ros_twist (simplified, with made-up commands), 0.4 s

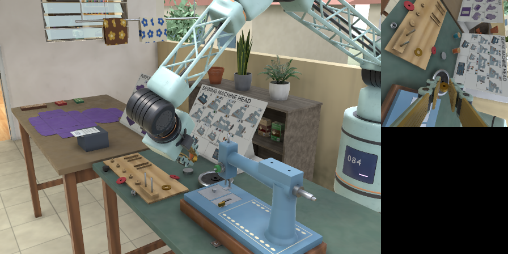R 767 -209 165, -63 -44 -64, -67 -12 73, 22. Base. Camera 1348 634 610, -54 -78 -32, -82 57 -1

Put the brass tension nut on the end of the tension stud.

twist: {linear: {x: 0.139, y: 0.191, z: 0.032}, angular: {x: 0.75, y: 0.37, z: 0.84}}
gripper: {position: 0.010}
cmd_vel: {linear: {x: 0.000, y: 0.000}, angular: {z: 0.000}}
